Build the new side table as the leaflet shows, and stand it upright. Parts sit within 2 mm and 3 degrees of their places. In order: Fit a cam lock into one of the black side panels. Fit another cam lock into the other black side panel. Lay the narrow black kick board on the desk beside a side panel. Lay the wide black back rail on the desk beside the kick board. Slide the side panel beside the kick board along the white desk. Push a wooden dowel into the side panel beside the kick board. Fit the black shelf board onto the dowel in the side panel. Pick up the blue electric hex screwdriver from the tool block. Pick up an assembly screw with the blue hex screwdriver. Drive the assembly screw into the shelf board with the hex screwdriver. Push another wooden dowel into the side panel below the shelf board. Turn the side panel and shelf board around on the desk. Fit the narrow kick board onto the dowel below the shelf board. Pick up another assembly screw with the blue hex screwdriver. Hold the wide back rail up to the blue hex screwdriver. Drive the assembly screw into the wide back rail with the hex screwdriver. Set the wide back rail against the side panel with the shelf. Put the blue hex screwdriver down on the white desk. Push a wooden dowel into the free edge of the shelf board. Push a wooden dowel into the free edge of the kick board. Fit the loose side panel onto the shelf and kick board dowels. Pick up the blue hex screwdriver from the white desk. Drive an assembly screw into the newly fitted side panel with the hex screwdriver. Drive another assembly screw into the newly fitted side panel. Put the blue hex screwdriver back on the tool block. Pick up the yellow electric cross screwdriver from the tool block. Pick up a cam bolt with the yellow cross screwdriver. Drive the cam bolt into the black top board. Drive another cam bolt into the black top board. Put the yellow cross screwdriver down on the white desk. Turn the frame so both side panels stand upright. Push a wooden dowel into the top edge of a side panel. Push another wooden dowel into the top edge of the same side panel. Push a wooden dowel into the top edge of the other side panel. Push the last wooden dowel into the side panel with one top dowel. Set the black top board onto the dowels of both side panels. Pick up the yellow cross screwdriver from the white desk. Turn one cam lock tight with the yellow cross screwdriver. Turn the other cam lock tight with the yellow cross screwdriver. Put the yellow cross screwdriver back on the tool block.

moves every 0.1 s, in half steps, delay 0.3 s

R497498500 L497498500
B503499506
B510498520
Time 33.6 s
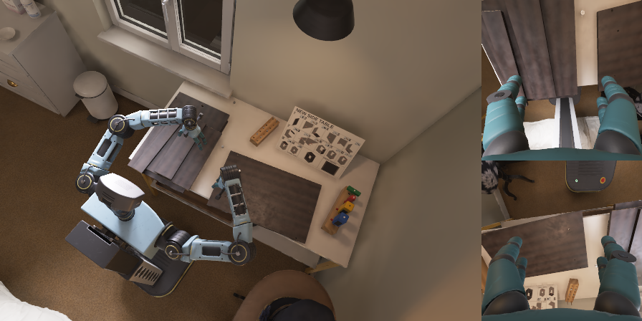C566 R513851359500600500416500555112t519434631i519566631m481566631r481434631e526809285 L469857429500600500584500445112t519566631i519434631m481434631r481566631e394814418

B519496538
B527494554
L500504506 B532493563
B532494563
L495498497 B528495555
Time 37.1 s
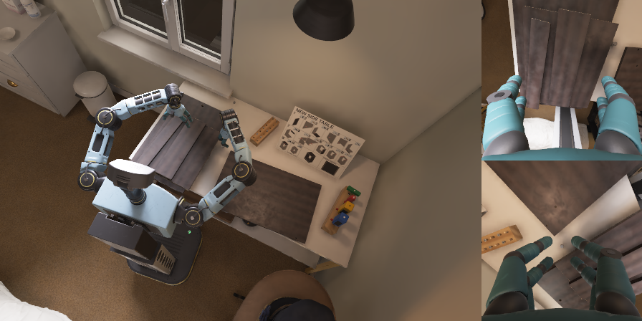C566 R516877437508599492414503450026t519480631i519522632m481522632r481478632e530814366 L448857457500600500595500469112t519566631i519434631m481434631r481566631e379815426

R487570540496452495500i500503501m500503501r500497501
R484570537495452497500
R484568531495454497500
R485564526496460498500
R487560519499470498500
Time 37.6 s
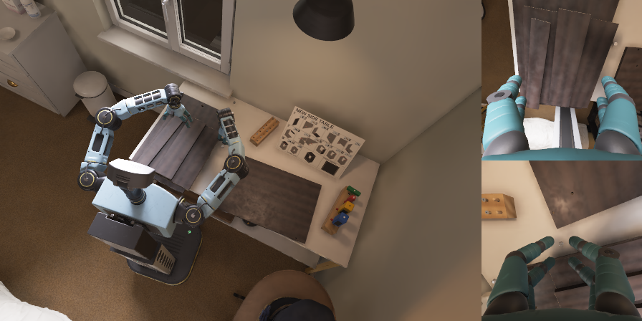C566 R514891447512599492435502424021t519481631i519518631m481518631r481481631e522821376 L448857457500600500595500469112t519566631i519434631m481434631r481566631e379814426

R492556512499480498500
R494554505
R497554503502494499500
R497556500
R499558498e486530509
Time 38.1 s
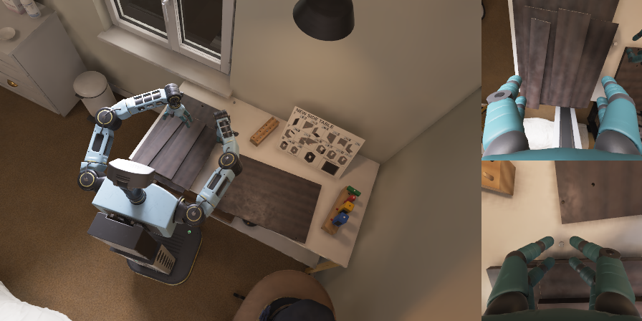C566 R512904452515599492455500411022t519481631i519519631m481519631r481481631e516829383 L448857457500600500595500469112t519566631i519434631m481434631r481566631e379814426

R499556496e485530510
R497550497e483530511
R497534497e486520509
Re491512505
R500504497
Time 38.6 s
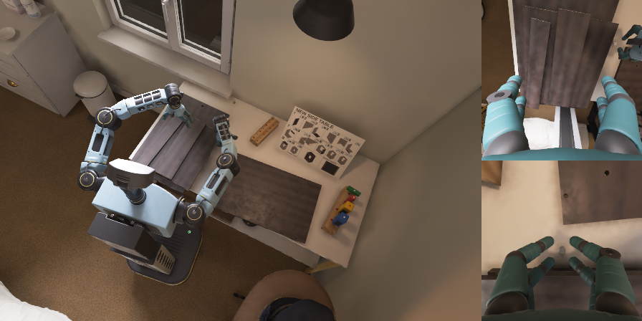C566 R512914453516598492456500410022t519481631i519519631m481519631r481481631e513836384 L448857457500600500595500469112t519566631i519434631m481434631r481566631e379814426

hold
R500498497500500500500
hold
hold
hold
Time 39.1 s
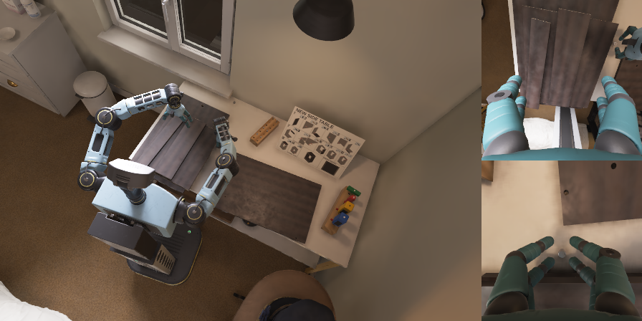C566 R512919452516599493456500410022t519481631i519519631m481519631r481481631e512838385 L448857457500600500595500469112t519566631i519434631m481434631r481566631e379814426

hold
hold
R497496497
hold
hold
R499498496
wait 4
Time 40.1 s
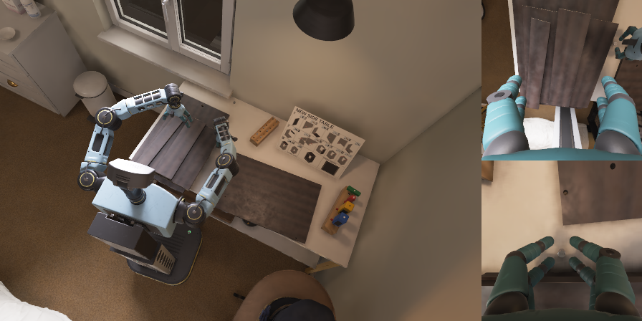C566 R512919452516599493456500410022t519481631i519519631m481519631r481481631e512837385 L448857457500600500595500469112t519566631i519434631m481434631r481566631e379814426

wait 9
R497500497
R499504498
R500510497
R500512497
R499514496
R499514496
R497512497
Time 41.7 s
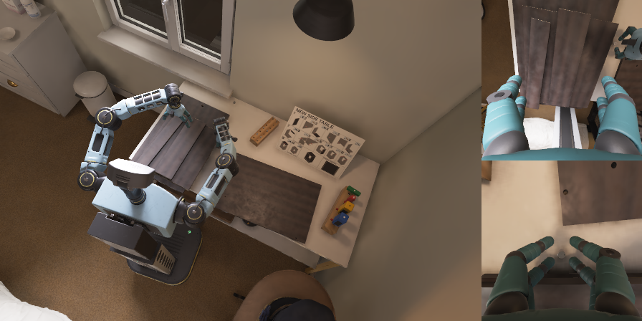C566 R512920452515599492456500410022t519481631i519519631m481519631r481481631e512838385 L448857457500600500595500469112t519566631i519434631m481434631r481566631e379814426

R499512498
R499512498
R499514498
R499514496
R499512496
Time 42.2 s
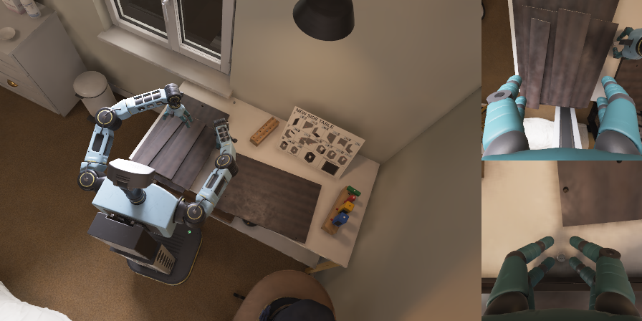C566 R512923452515599492456500410022t519481631i519519631m481519631r481481631e512840385 L448857457500600500595500469112t519566631i519434631m481434631r481566631e379814426

R500508497
R499506498
R499506498
R497508497
R499498498
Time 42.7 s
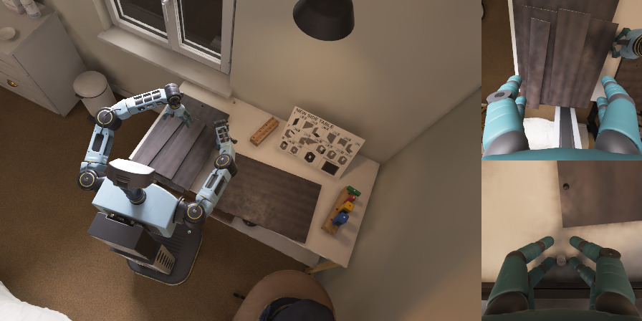C566 R512926452515599492456500410022t519481631i519519631m481519631r481481631e511842385 L448857457500600500595500469112t519566631i519434631m481434631r481566631e379814426

hold
hold
Rm500500501
R499498496r500500501
hold
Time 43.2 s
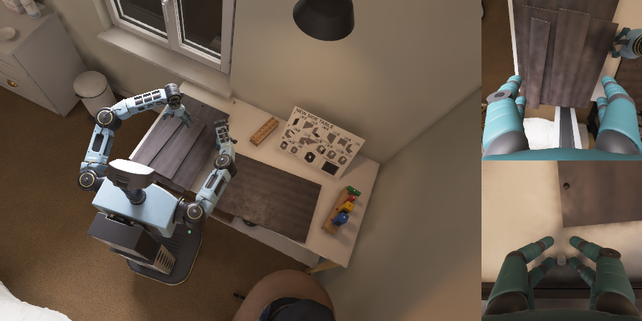C566 R512926452515599493456500410022t519481631i519519631m481519631r481481631e511842385 L448857457500600500595500469112t519566631i519434631m481434631r481566631e379814426

hold
R500498497
R500496497r500500499
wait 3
R497498497t500505500i500496500m500494499r500504500
Ri500495500
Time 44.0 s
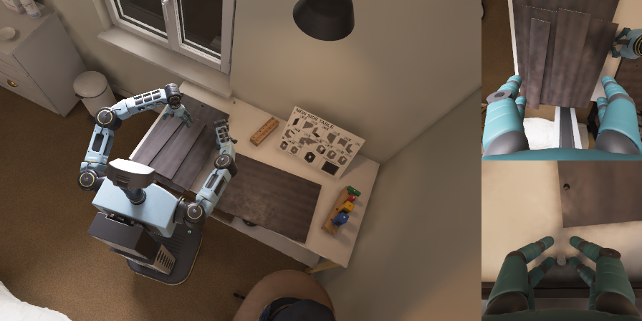C566 R512925452515599493456500410022t519481631i519519631m481519632r481481631e511842385 L448857457500600500595500469112t519566631i519434631m481434631r481566631e379814426

Rt500506500m500494500
Rt500506500i500495500m500495500r500504500
Rt500505500i500495500m500495500r500504500
Rt500506500i500495500m500499500r500499500
Rt500506500i500495500m500500499
Ri500495500m500500499
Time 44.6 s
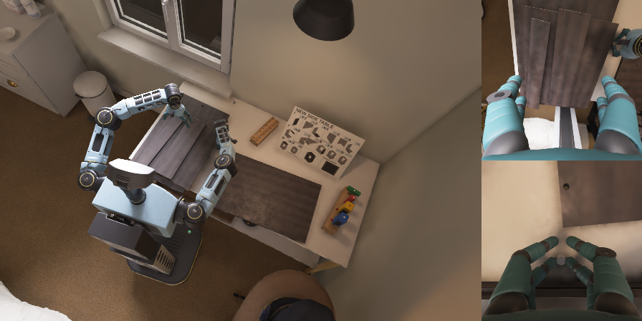C566 R512925452515599493456500410008t519489631i519513631m481513632r481485631e511842385 L448857457500600500595500469112t519566631i519434631m481434631r481566631e379814426

Ri500495500
Rt500502499i500498499m500497499r500502499
Rt500504498i500495497m500494498r500505498
hold
Rt500504498i500495498r500505499
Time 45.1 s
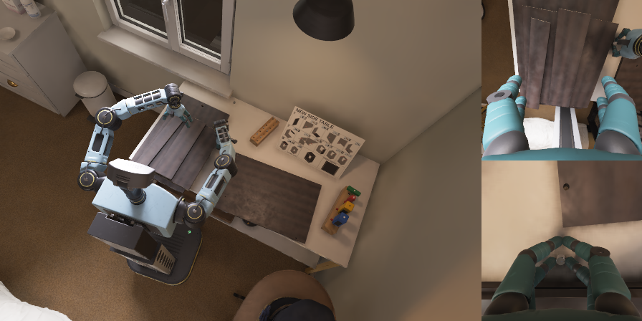C566 R512925452515599492456500410000t519494632i519508632m481513631r481484631e511842385 L448857457500600500595500469112t519566631i519434631m481434631r481566631e379814426

hold
hold
hold
hold
Rt500503499i500496498
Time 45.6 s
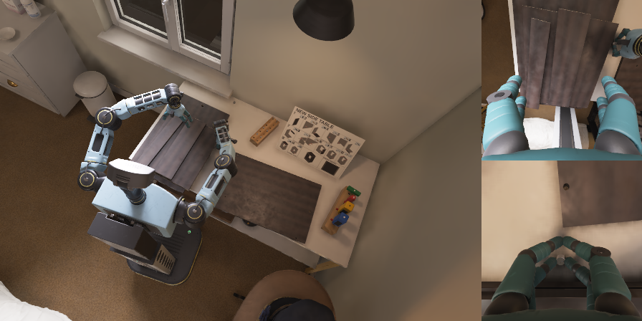C566 R512925452515599493456500410000t519496631i519508631m481512631r481485631e511842385 L448857457500600500595500469112t519566631i519434631m481434631r481566631e379814426

R499494498
R499488498
R499478498
R499470496
R499460496t500502498
R499450496
R499440498t500502499
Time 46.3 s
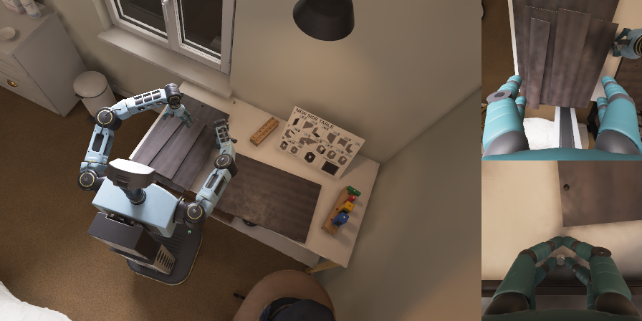C566 R512924452516599493456500410000t519496631i519508631m481512631r481485631e511841385 L448857457500600500595500469112t519566631i519434631m481434631r481566631e379814426

R499436498
R499450498
R499472496
hold
hold
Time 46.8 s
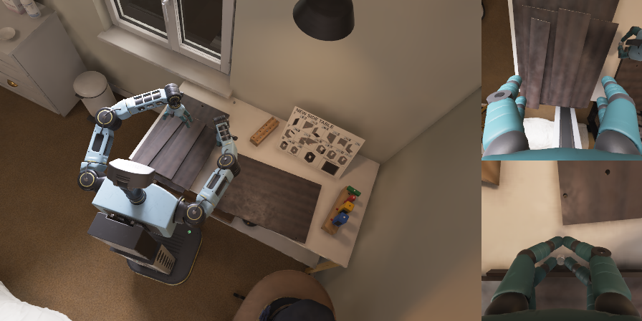C566 R512914452516599493456500410000t519495631i519508631m481512631r481485631e514835384 L448857457500600500595500469112t519566631i519434631m481434631r481566631e379814426

hold
B500499500
B502491500
B505477500
Ri500497499 B509462500
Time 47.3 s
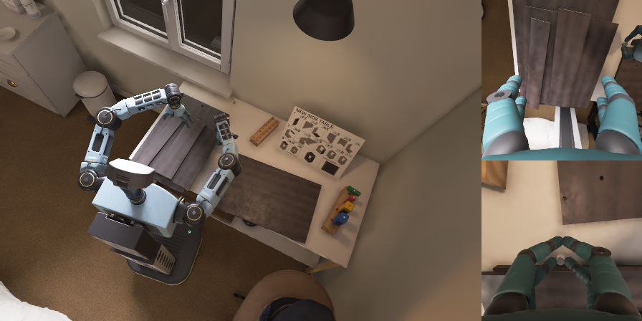C566 R512911452515599493456500410000t519495631i519508631m481512631r481485631e515834383 L448857457500600500595500469112t519566631i519434631m481434631r481566631e379814426

B512451500
B513446500
B512448501
B510456501
B507470500
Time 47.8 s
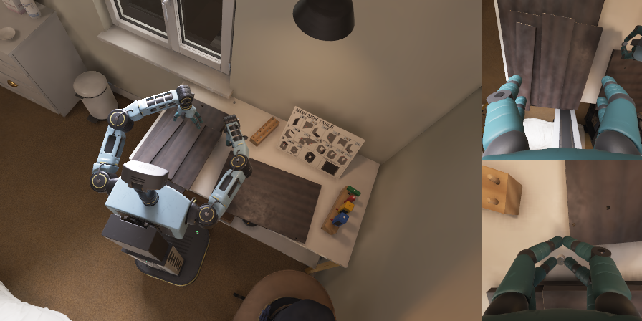C566 R529911451516599492456500410000t519495631i519508631m481512631r481485631e529834382 L465857455500600500595500469112t519566631i519434631m481434631r481566631e393814425

Rt500502499 B503486500
hold
hold
hold
hold
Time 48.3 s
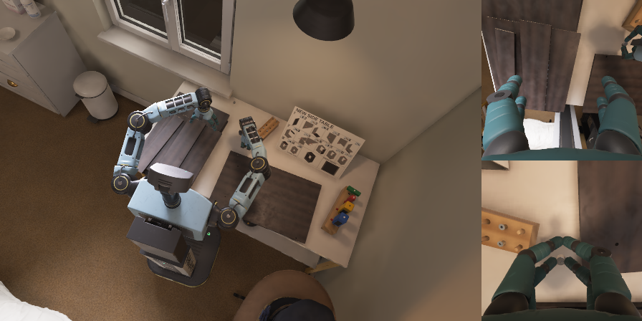C566 R546911449515599493456500410000t519495631i519508631m481512631r481485631e548834381 L482857454499600500595501469112t519566631i519434631m481434631r481566631e412814423

hold
hold
hold
hold
R498498510508498501500
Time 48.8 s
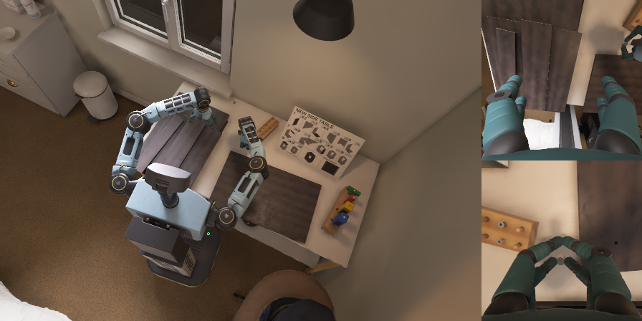C566 R545911449515599493456500410000t519495631i519508631m481512631r481485631e548834381 L481857454500600500595500469112t519566631i519434631m481434631r481566631e412814423

R499496527518496500500
R497496547530494501500
R496494558538492499500
R498488567544490500500
R499480571550490500500
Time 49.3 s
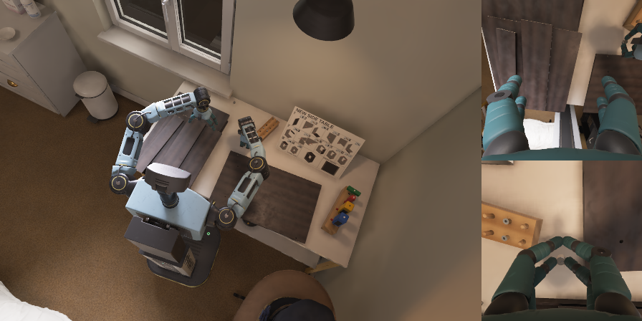C566 R545911452515599498457505410000t519495631i519508631m481512631r481485631e548834380 L481857454500600500595500469112t519566631i519434631m481434631r481566631e412814423

R504472573551490502500
R507466570551492502500e517492486
R511460569551492502500
R514456567552492500500
R517450561554492499500
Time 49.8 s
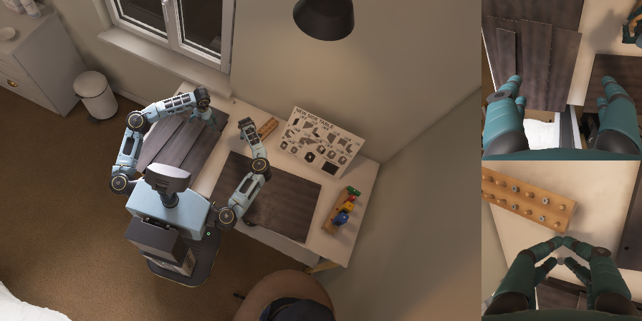C566 R545908467514595529463532413000t519495631i519508631m481512631r481485631e551833379 L481857454500600500595500469112t519566631i519434631m481434631r481566631e412814423

R523444556553492498500
R527438548551492496500
R532434544550492494500
R535432539552492493500
R537430532550492492500
